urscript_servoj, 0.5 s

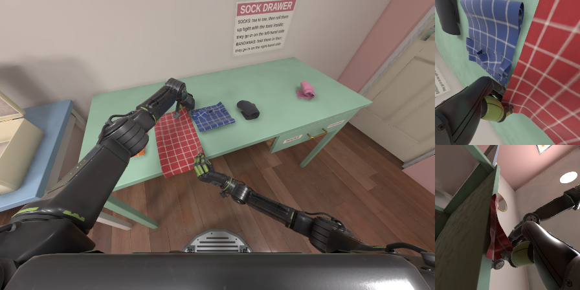R joints 18 22 -66 84 20 43 -76, 427 70 212, 88 38 29, -47 81 35, 1, tips 15 40 124, 21 56 126, 4 56 125, -12 55 122, -28 58 109. L joints 73 7 -63 29 48 -53 -69, 745 197 216, 48 59 -64, -32 80 50, 2, tips 15 -39 124, 22 -56 126, 4 -56 125, -13 -55 122, -28 -57 109. Torso joints 396. Base. Head 0 52. Camera 98 0 720, 61 0 -79, 0 -100 0
servoj([0.3209, 0.3833, -1.1467, 1.4673, 0.3493, 0.7546, -1.3311]) # right
rq_move(252) # right
set_thumb([0.015, 0.040, 0.124]) # right
set_index([0.021, 0.056, 0.126]) # right
set_middle([0.004, 0.056, 0.125]) # right
set_ring([-0.012, 0.055, 0.122]) # right
set_little([-0.028, 0.058, 0.109]) # right
servoj([1.2714, 0.1284, -1.0974, 0.5132, 0.8294, -0.9301, -1.2028]) # left
rq_move(251) # left
set_thumb([0.015, -0.039, 0.124]) # left
set_index([0.022, -0.056, 0.126]) # left
set_middle([0.004, -0.056, 0.125]) # left
set_ring([-0.013, -0.055, 0.122]) # left
set_little([-0.028, -0.057, 0.109]) # left
set_torso([0.396])
set_base([0.000, 0.000, 0.0000])
set_head([-0.0002, 0.9070])

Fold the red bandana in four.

servoj([0.3212, 0.4491, -1.1318, 1.5110, 0.3532, 0.7640, -1.3000]) # right
rq_move(191) # right
set_thumb([0.015, 0.027, 0.124]) # right
set_index([0.021, 0.066, 0.125]) # right
set_middle([0.004, 0.066, 0.125]) # right
set_ring([-0.013, 0.067, 0.122]) # right
set_little([-0.027, 0.068, 0.110]) # right
servoj([1.3518, -0.0399, -1.0630, 0.2032, 0.8694, -0.8525, -1.3268]) # left
rq_move(194) # left
set_thumb([0.015, -0.027, 0.124]) # left
set_index([0.021, -0.066, 0.125]) # left
set_middle([0.004, -0.066, 0.126]) # left
set_ring([-0.013, -0.066, 0.122]) # left
set_little([-0.028, -0.068, 0.109]) # left
set_base([0.000, 0.000, -0.0004])
